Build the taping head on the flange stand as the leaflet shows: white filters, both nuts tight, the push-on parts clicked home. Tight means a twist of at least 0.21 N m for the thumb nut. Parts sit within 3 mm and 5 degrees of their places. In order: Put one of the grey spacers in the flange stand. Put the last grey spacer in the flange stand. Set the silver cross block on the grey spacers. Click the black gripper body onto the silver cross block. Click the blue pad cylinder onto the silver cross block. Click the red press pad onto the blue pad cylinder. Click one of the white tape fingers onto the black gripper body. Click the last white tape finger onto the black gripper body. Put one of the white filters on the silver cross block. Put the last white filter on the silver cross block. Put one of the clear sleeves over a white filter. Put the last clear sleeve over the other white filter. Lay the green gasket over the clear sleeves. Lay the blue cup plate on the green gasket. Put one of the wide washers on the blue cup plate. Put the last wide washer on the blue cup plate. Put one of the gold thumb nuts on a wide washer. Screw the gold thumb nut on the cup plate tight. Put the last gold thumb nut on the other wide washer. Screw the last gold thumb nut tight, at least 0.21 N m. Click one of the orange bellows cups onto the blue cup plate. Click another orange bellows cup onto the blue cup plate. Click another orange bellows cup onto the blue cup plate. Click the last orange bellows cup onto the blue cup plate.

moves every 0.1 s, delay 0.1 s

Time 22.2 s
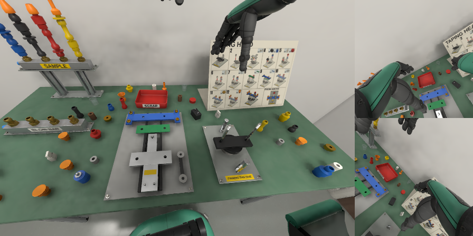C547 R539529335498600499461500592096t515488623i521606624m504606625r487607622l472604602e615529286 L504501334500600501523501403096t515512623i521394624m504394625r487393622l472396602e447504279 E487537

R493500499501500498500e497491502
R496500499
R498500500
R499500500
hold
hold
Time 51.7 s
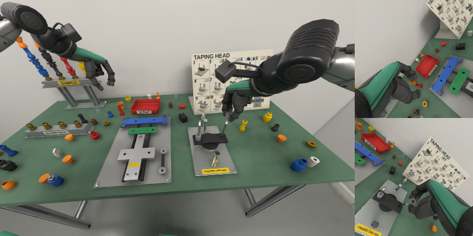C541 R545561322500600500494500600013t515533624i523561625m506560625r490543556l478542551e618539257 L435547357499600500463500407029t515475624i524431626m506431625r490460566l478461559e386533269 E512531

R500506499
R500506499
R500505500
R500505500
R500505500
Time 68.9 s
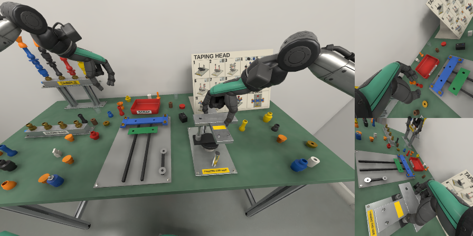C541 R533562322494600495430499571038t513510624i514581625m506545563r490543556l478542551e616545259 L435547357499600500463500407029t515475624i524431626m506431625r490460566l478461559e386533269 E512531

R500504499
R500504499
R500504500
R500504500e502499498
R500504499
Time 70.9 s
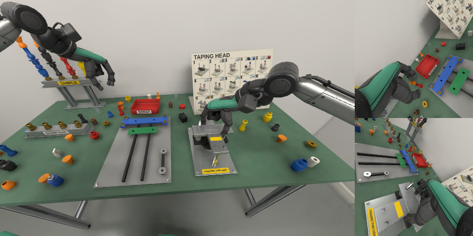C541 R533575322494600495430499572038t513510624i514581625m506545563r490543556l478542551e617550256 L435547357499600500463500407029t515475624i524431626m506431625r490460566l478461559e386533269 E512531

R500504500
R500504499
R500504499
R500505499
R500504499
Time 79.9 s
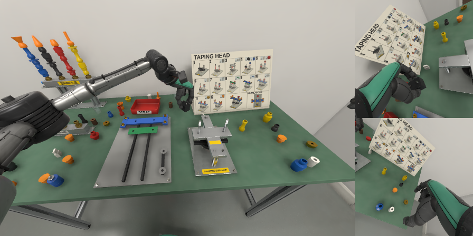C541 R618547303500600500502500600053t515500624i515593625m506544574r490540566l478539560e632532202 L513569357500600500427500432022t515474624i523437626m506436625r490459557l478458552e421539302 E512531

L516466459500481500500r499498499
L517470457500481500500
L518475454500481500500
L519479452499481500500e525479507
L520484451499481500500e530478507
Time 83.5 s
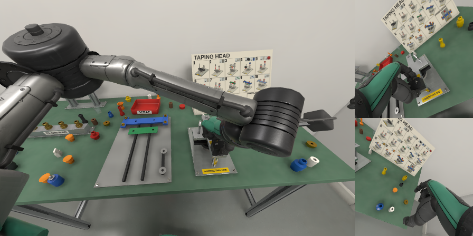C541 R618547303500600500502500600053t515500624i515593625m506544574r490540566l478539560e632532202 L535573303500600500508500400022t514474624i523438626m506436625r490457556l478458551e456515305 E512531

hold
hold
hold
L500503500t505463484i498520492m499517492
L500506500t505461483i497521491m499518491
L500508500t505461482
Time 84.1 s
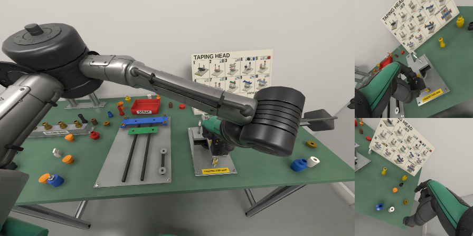C541 R618547303500600500502500600053t515500624i515593625m506544574r490540566l478539560e632532202 L535574303501600501508501400021t514474624i523438626m506437625r490457556l478458551e456515305 E512531

L500509500
L500510500
L499511500
hold
hold
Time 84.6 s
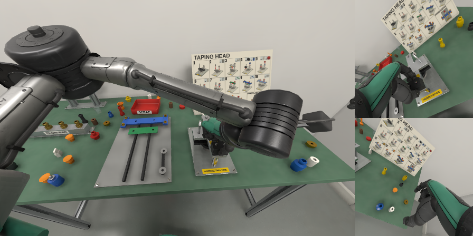C541 R618547303500600500502500600053t515500624i515593625m506544574r490540566l478539560e632532203 L535574304501600501508501400021t513474624i522438625m506437625r490457556l478458551e456515305 E512531

L499505500
L499501500
L500498500
L500496500
hold
L499497499
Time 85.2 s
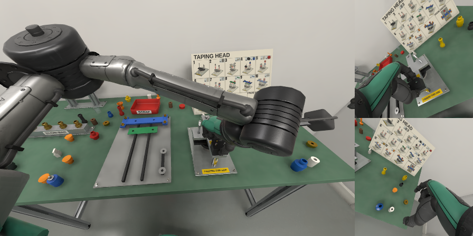C541 R618547303500600500502500600053t515500624i515593625m506544574r490540566l478539560e632532202 L535573303500600500508500400021t514474624i522438626m506437625r490457556l478458551e456515305 E512531

hold
hold
L500499500t504470489i499517494m500514494
L500500500t501489497i500506498m500505498
Lt500501500i500499500m500499500
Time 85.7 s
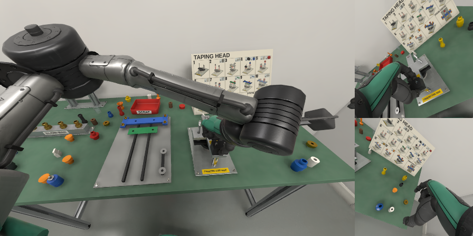C541 R618547303500600500502500600053t515500624i515593625m506544574r490540566l478539560e632532202 L534573303500600500508500400023t514475624i523437626m506436625r490457556l478458551e456515305 E512531

Li499499500m499499500
Lt500501500i499498500m500498500
L500499500t500501500i499498500m500498500
Lt500504500i500493500m500495500r500501501l500501501
Lt501506500i501492500m500493500r500501502
Lt501504500r500502506l501502505
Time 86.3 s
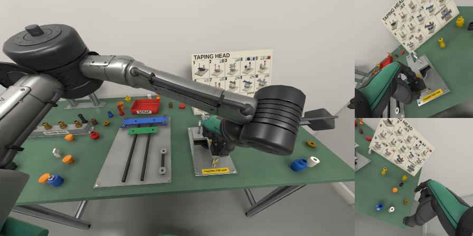C541 R618547303500600500502500600053t515500624i515593625m506544574r490540566l478539560e632532202 L535573303500600501508501400032t514479624i522431626m506431625r490458556l478459551e456515305 E512531

Lt501501500i502497499r500501504l501501503
Lr500501507l501501506
Lt500498501
L500498500t500502500i500496500m500497500r500501504l500501504
L500488500t500505500i500494500m500494500r500500502e498493499
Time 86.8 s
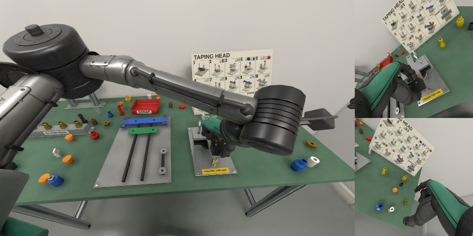C541 R618547303500600500502500600053t515500624i515593625m506544574r490540566l478539560e632532202 L535573303500600501508501400039t515480624i524427625m506427625r490459565l479460558e456515305 E512531

L497477501e494479493
L486470505500503500500e478474491
L472470510500507500500e456483493
L458475513499511500500e441497493
L450481515500512500500e433505489
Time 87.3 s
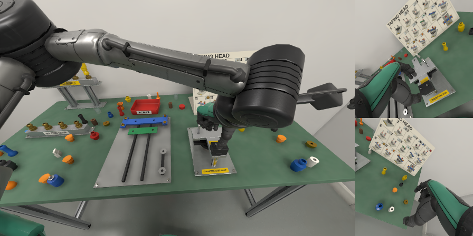C541 R618547303500600500502500600053t515500624i515593625m506544574r490540566l478539560e632532202 L524560307500600500498500400049t515485624i524421625m506421625r490460566l478461559e440507301 E512531

L447486513500512500500e429510483
L447488510500512500500
L447489508500511501500
L446491507499511501500
L445492505499512501500
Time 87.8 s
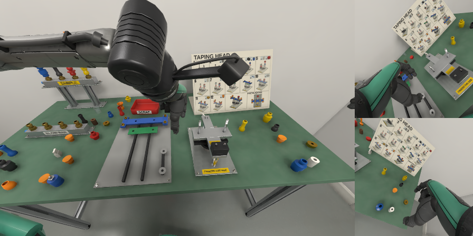C541 R618547303500600500502500600053t515500624i515593625m506544574r490540566l478539560e632532202 L496553312501600500477500403049t515485624i524421625m506421625r490460566l478461559e404516288 E512531

L444493503500512500500
L444495501500512500500
L444496499499512501500
L444497498499512501500
L445499496499512501500
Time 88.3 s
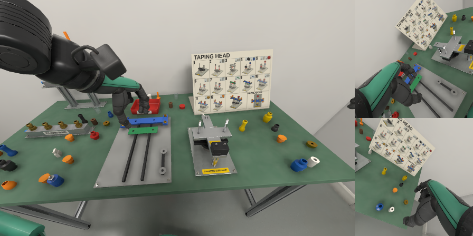C541 R618547303500600500502500600053t515500624i515593625m506544574r490540566l478539560e632532202 L467551313501600500456500410049t515485624i524421625m506421625r490460566l478461559e382531258 E512531

L445503494499512501500
L445505492500512500500e492526445
L446508490500512500500e499527448
L447512489499512501500e502525455
L450518488499512501500e506519460
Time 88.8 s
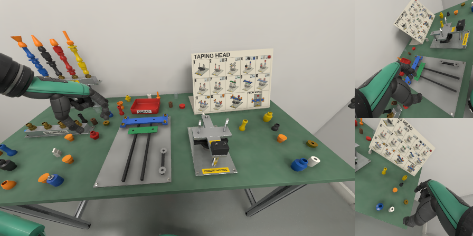C541 R618547303500600500502500600053t515500624i515593625m506544574r490540566l478539560e632532202 L441553309501600500440501420049t515485624i524421625m506421625r490460566l478461559e378545229 E512531

L453524486499512501500e508519462
L459531486500512500500e510517464
L465538487500512500500e511515469
L474544489499512501500e510512477
L483545492500512501500
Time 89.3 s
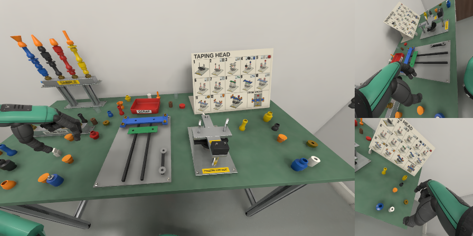C541 R618547303500600500502500600053t515500624i515593625m506544574r490540566l478539560e632532202 L419569302501600500424501435049t515485624i524421625m506421625r490460566l478461559e384553212 E512531

L491539495500509500500
L496528498500506500500
L500514500
hold
hold
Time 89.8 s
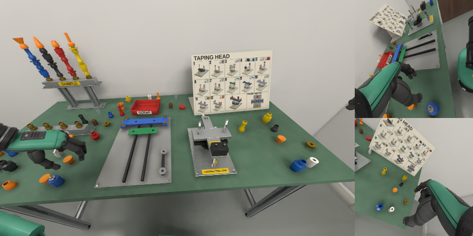C541 R618548303500600500502500600053t515500624i515593625m506544574r490540566l478539560e632532202 L416585301500600500417500444049t515485624i524421625m506421625r490460566l478461559e385555209 E512531

hold
hold
L499498500500505500500
L499497500500510500500
L498496499500514500500e496501513
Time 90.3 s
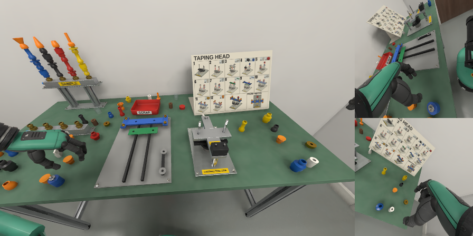C541 R618548303500600500502500600053t515500624i515593625m506544574r490540566l478539560e632532202 L415585301500600500412500452049t515485624i524421625m506421625r490460566l478461559e384554210 E512531

L497495498500517500500
L496495497500519500500
L495496496499519500500
L495498496499519500500
L495499496499519500500
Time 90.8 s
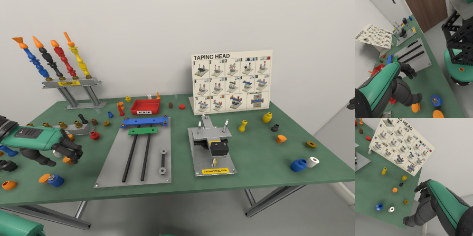C541 R618547303500600500502500600053t515500624i515593625m506544574r490540566l478539560e632532202 L413583299500600500401500485049t515485624i524421625m506421625r490460566l478461559e382553217 E512531

L495499496499520500500e496498515
L495499496500520500500
L494499497500519500500
L494499497499519500500
L495499496499520500500
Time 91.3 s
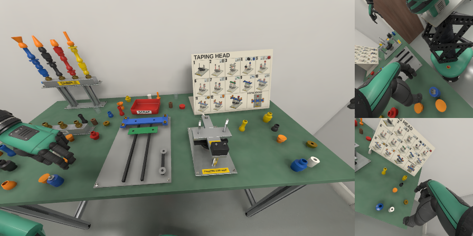C541 R618547303500600500502500600053t515500624i515593625m506544574r490540566l478539560e632532202 L410582297500600500401500517049t515485624i524421625m506421625r490460566l478461559e380550224 E512531

L495499496500520500500
L494500496500519500500e497489510
L494500496499519500500e497486511
Re500500500 L495500496499519500500e497483510
L495500496500519500500e497484509
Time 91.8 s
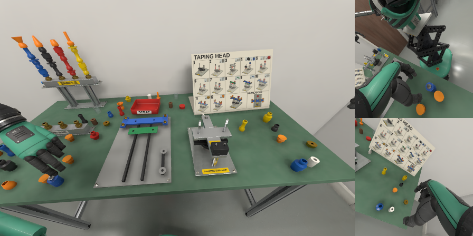C541 R618547303500600500502500600053t515500624i515593625m506544574r490540566l478539560e632532202 L408582295500600500413500550049t515485624i524421625m506421625r490460566l478461559e378544230 E512531

Re500499499 L495500496500519500500e498487509
Re500500499 L494499496500520500500e499487509
L494501496499520500500e499488508
L495501497499519500500e500488509
L495501497500519500500e500487507
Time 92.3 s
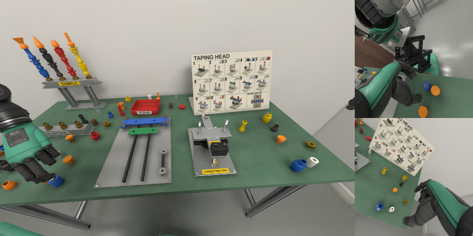C541 R618548303500600500502500600053t515500624i515593625m506544574r490540566l478539560e632533202 L405583293500600500437500577049t515485624i524421625m506421625r490460566l478461559e378538234 E512531

L495502496500519500500e500489505
L496501496500519500500e501488507
L496502496499518500500e501486507
L497503498499514500500e501489506
L499502500500510500500
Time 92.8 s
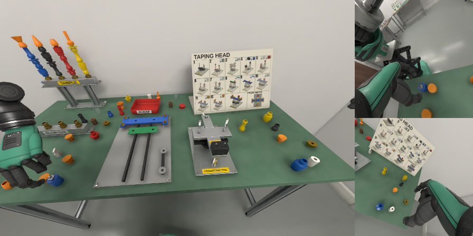C541 R618547303500600500502500600053t515500624i515593625m506544574r490540566l478539560e632532202 L403584291500600500466500594049t515485624i524421625m506421625r490460566l478461559e378531236 E512531

hold
L500500499500502500500
hold
hold
L501507500
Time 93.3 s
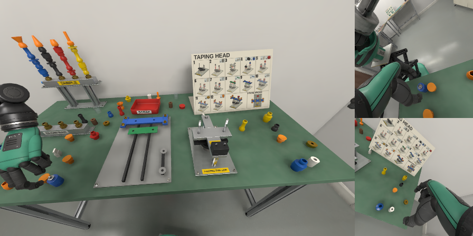C541 R618547303500600500502500600053t515500624i515593625m506544574r490540566l478539560e632532202 L403584291500600500469500595049t515485624i524421625m506421625r490460566l478461559e378530237 E512531

L502514501
L502517501
L500517500
L500517499
L500514500
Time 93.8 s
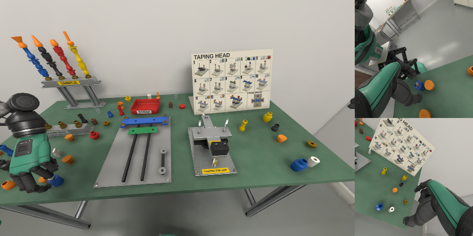C541 R618547303500600500502500600053t515500624i515593625m506544574r490540566l478539560e632532202 L403593291500600500469500595049t515485624i524421625m506421625r490460566l478461559e378531238 E512531

L500508500
hold
hold
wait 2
L500501500t500496500i500502500m500503500
Lt500491500i500508500m500509500
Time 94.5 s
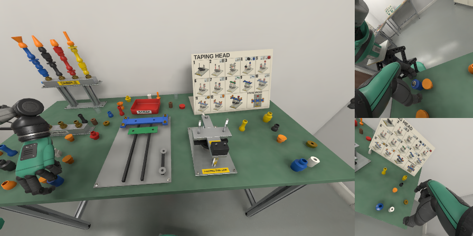C541 R618547303500600500502500600053t515500624i515593625m506544574r490540566l478539560e632532202 L403595291500600500469500595046t515484624i524422625m506422625r490460566l478461559e378531239 E512531

Lt500488500i500512500m500512500
Lt500489500i500511500m500512500
Lt500495500i500504500m500505500
Lt500498500i500504500m500504500
Lt500501500i500499500m500501499
Lt501496499i500502500m500503499r500500499l501500499
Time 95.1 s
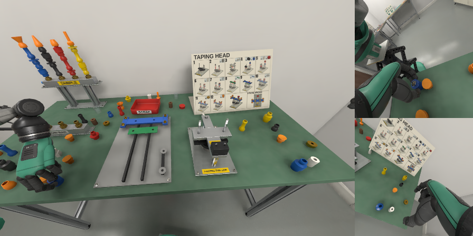C541 R618547303500600500502500600053t515500624i515593625m506544574r490540566l478539560e632532202 L403595291500600500469500595024t515474624i524434625m506435626r490460566l478461559e378531239 E512531

Lt501493498i499503499m500504498r500500497l501500497
Lt501496499i500501500m500502499
L499500499t500496499i500502499m500503499r500500497
Lt500495499m500504499r500500497l501500498
Lt500493499i499503499l501499498
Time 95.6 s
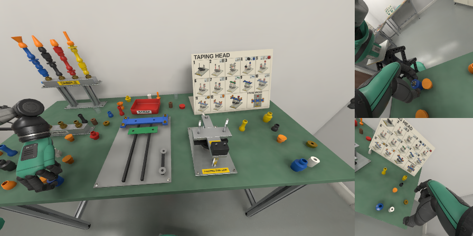C541 R618547303500600500502500600053t515500624i515593625m506544574r490540566l478539560e632532202 L403595291500600500469500595022t515472624i524434625m506435625r490460562l479461556e378531238 E512531

Lr500500497l501499498
L501498501l500500498
L504490502500499500500t500492498i500504500m500505499r500499497l500500498
L509481503500497500500l500500498
L522478508500494500500r500499498l500499498
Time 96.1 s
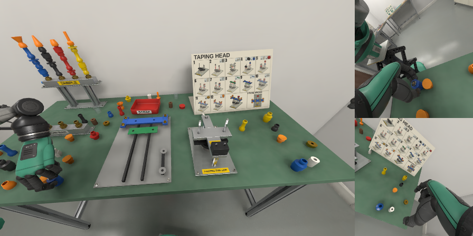C541 R618547303500600500502500600053t515500624i515593625m506544574r490540566l478539560e632532202 L404592291500600500468500595022t515472624i524434625m506435626r490459559l479460553e378531239 E512531

L537480514500491500500t500492498r500499498
L545483519500489500500t500491498l500499499
L548485520500488500500t501490498i499504499m500506498r500499499l500499499
L549486519501488500500i499505498r499499499
L549487519501489500500t501490497
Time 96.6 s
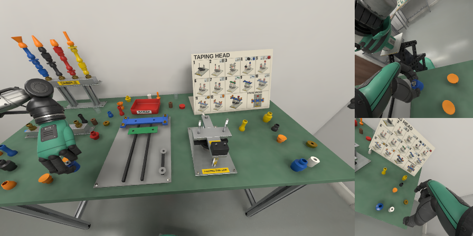C541 R618547303500600500502500600053t515500624i515593625m506544574r490540566l478539560e632532202 L425583300500600499452500588021t515472624i524435625m506436626r490458556l478459551e380534252 E512531

L549488519501489500500l500499500
L550489520500488499500
L550489520501488499500
L550490520501488499500e517505534
L550490520501488500500e519503534
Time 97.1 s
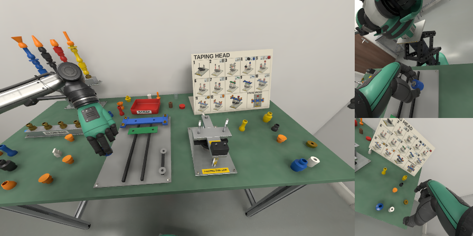C541 R618547303500600500502500600053t515500624i515593625m506544574r490540566l478539560e632532202 L451576310499600500435500576021t515472624i524435625m507436626r489457556l478458551e387539270 E512531

L550490520501488500500
L550490520501488499500
L550490520501488499500
L550491520501488499500
L550491520501488499500
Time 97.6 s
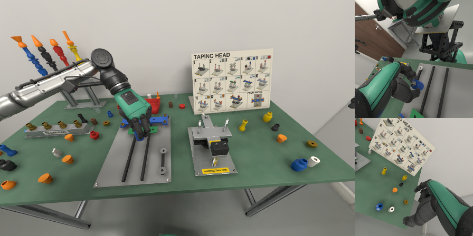C541 R618547303500600500502500600053t515500624i515593625m506544574r490540566l478539560e632532202 L477571320499600499421500561021t515472624i524435625m507436626r489457556l478458551e400540287 E512531

L550491520501489500500e531496526
L550491520501489500500e533493525
L551492520501488500500
L551493520501488499500
L551493521502488499500
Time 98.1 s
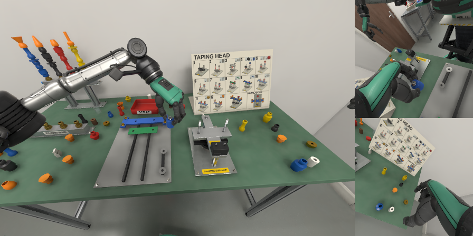C541 R618547303500600500502500600053t515500624i515593625m506544574r490540566l478539560e632532202 L506566331499600499409500541021t515472624i524435625m507436626r489457556l478458551e418538300 E512531

L550494521502488499500
L548495520501488500500e538491513
L545496518501489500500e537490510
L536500515501492500500e531493507
L525503511502494499500
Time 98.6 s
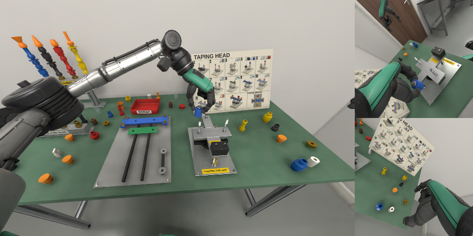C541 R618547303500600500502500600053t515500624i515593625m506544574r490540566l478539560e632532202 L528564340499600499403500525021t515472624i524435625m507436626r489457556l478458551e438535307 E512531

L512503506
hold
L500500501
L500500500i500504499m499507497r500499500
hold
